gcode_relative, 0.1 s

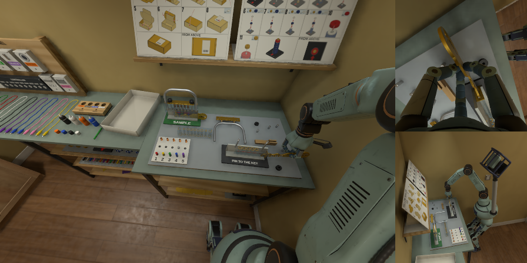R 393 -203 90, -8 -17 -98, -54 83 -10, 1, tips 0 -8 146, 10 7 146, -6 2 145. Base. Camera 47 218 665, 60 6 -80, 10 -100 0

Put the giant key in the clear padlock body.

G91 G1 X0.3 Y6.3 Z-4.4 A2.0 B-0.2 C0.0 S0.6
